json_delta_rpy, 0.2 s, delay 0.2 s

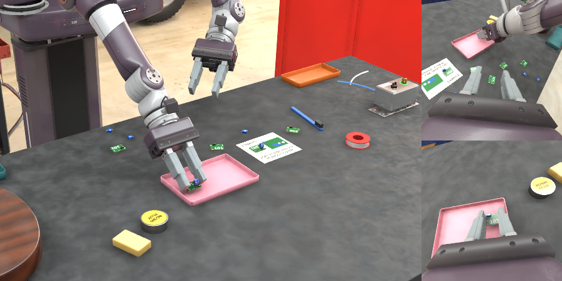R 731 -177 886, 76 -4 -64, -7 -100 -1, 29. L 546 3 969, 45 -71 -54, -84 -54 1, 44. Camera 1608 -882 1585, -67 57 -48, 64 77 2

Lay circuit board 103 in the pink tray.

{"right": {"position": {"x": -0.4, "y": 0.1, "z": -0.8}, "grip": 0.00}}
